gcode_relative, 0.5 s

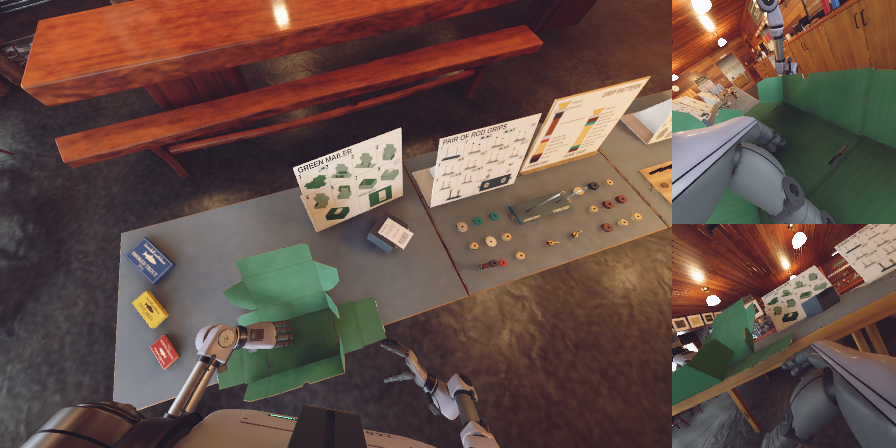R 80 -191 763, -10 93 -35, 97 16 16, 96, tips 15 -12 123, 26 105 125, 5 107 125, -16 106 122, -40 102 103. L 97 211 810, -4 -13 -99, -18 98 -12, 96, tips 43 31 111, 26 -105 125, 5 -107 125, -16 -106 122, -40 -102 103. Base. Head 8 68. Camera 216 8 1693, 36 5 -93, 14 -99 0

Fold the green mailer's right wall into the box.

T1 G91 G1 X27.4 Y12.0 Z0.3
T2 G91 G1 X0.2 Y0.4 Z-0.2
T2 M100 (thumb) 0.4 -1.7 0.4
